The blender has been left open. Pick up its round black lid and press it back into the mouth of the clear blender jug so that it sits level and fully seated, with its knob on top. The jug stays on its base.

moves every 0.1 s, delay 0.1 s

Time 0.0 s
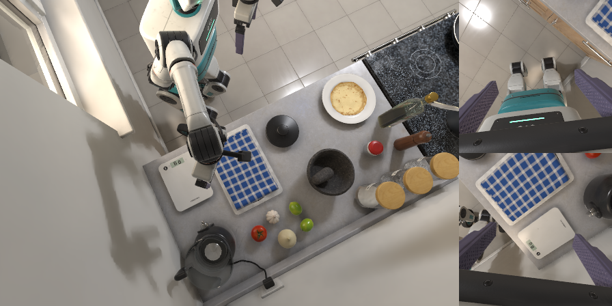C580 R489697279500600500469500405128e466654346 L515703391500600500469500405128e516659462

hold
R504504502500498499500
R509510506501496497500e507501508
R517517511502492495500e510501512
R525523514502488492500e512502515
R529527517503487490500e515503516
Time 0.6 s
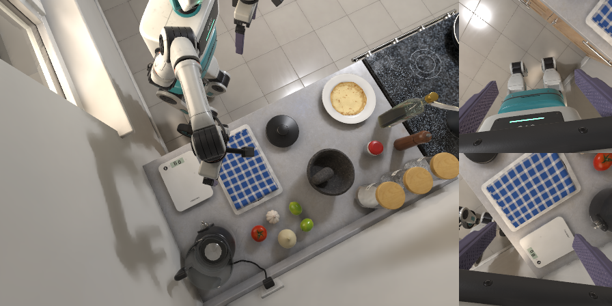C580 R495703282506600502478503402128e468654349 L515703391500600500469500405128e516659462

R531529519503486490494e513503514
R533530520503485490500e513505511
R533529520504485490490e512506508
R533529519504485490500e514507505
R533529519503485489488e513507504
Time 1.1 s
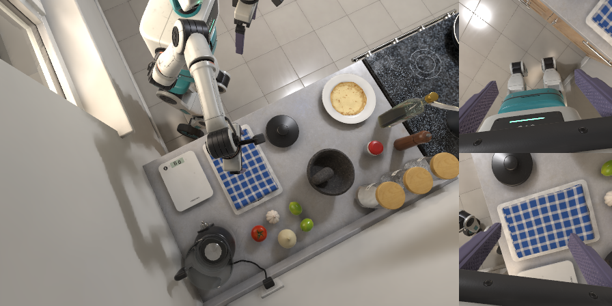C580 R513719293523596513508511401112e476656356 L515703391500600500469500405128e515659462

R532529520503486489500
R532528520503486490488e512507499
R532528520503485490500e515510496
R531529520504485490491e512509493
R530529520504486489500e515512492
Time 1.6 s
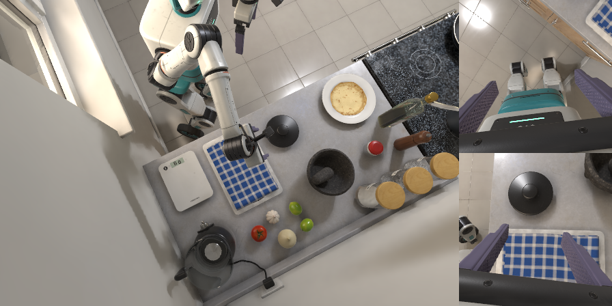C580 R532735304536589527538512408080e484661356 L515703391500600500469500405128e515659462

R529529520503486489497e518515493
R529530521503485490500e521518493
R528531521503485490500e523522492
R527532520503486489500e524526493
R524532520503486489500e525530494
